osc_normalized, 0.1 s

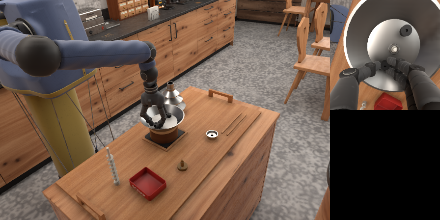R 692 -21 132, 1 0 -100, 96 29 1, 13, tips 0 -22 176, 15 14 178, -15 14 178. Base. Camera 1296 -821 863, -47 69 -55, 85 51 -8

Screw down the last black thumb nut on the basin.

[0.001, 0.002, 0.004, 0.000, 0.001, 0.103, 0.81, 0.000, -0.015, 0.003, 0.000, 0.014, 0.004, 0.000, 0.017, 0.004, 0.000, 0.000, 0.000]
